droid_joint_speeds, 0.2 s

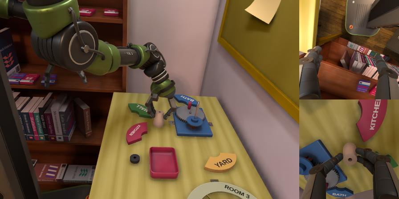R joints -42 8 69 -41 -71 -91, 447 13 850, 0 0 -100, -81 58 0, 29, tips 0 -22 146, 12 24 146, -12 23 147. L joints 0 -46 121 0 -109 0, 106 221 913, 10 0 -100, -100 0 -10, 126, tips 0 75 145, 12 -74 147, -12 -74 147. Torso joints 815. Camera 174 -642 1339, 28 81 -51, 96 -28 7

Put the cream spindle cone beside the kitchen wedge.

[0.02, -0.12, 0.61, 0.09, -0.35, -0.34, 0.71, 0.000, -0.017, 0.000, 0.000, 0.016, 0.000, 0.000, 0.014, 0.000, 0.00, 0.00, 0.00, 0.00, 0.00, 0.00, 0.00, 0.000, 0.000, 0.000, 0.000, 0.000, 0.000, 0.000, 0.000, 0.000, 0.000]
